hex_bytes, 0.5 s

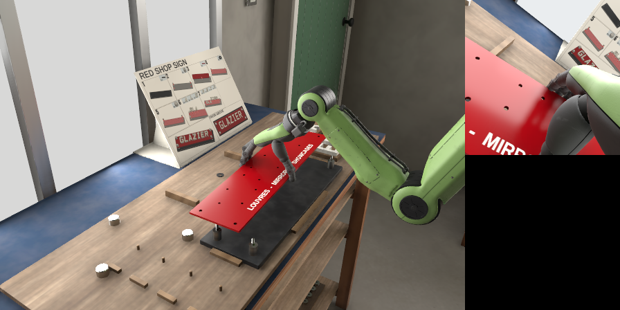R 89 492 881, 0 100 1, -84 0 54, 96, tips 16 -23 118, 22 114 120, 4 112 122, -12 114 118. Base. Camera 579, 0 45 89, 100 -1 0

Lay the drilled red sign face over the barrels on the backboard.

8026087FD8017F57F4000800800800800800800800800800800800800800800800
